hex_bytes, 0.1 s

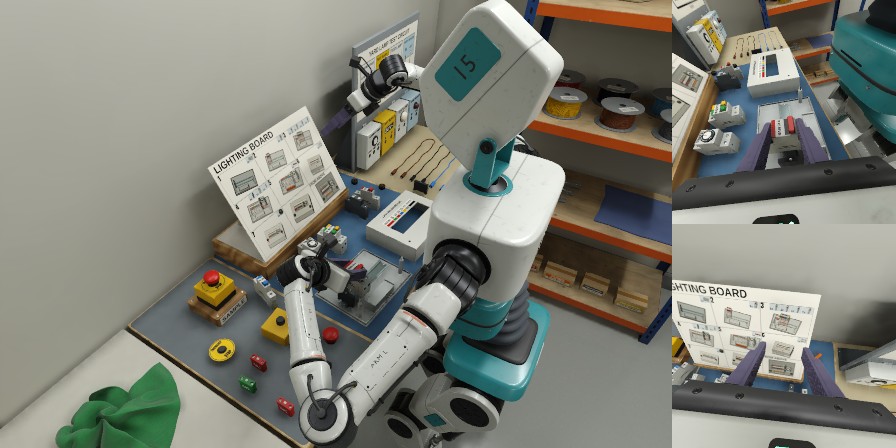R -21 608 1157, -61 74 27, 51 10 85, 66. L 31 819 788, 50 61 62, 77 2 -64, 44. Base. Camera 926, -1 65 76, 100 2 0

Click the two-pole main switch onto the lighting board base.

8008008008008008007B87FA7F87F07EB8057E9BB2800800800
